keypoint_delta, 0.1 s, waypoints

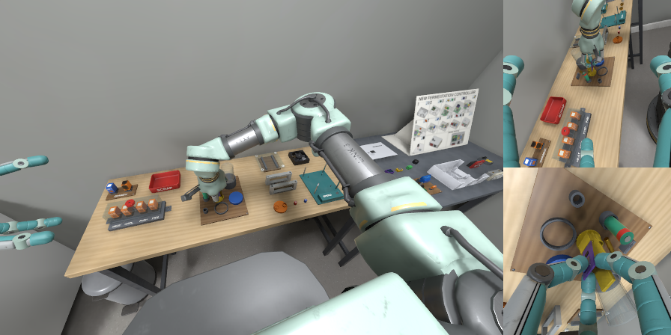R -131 498 383, -6 95 31, -22 -31 92, 12, tips 0 -7 146, 14 10 147, -14 10 147. L -372 261 168, 70 42 58, 67 -9 -74, 142, tips 0 82 147, 71 -41 147, -71 -41 147. Base. Camera 584, 0 70 72, 100 0 0

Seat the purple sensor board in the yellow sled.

R500500501501502494499499503t500501500i505499499m494499499 L501500500499499500499499500
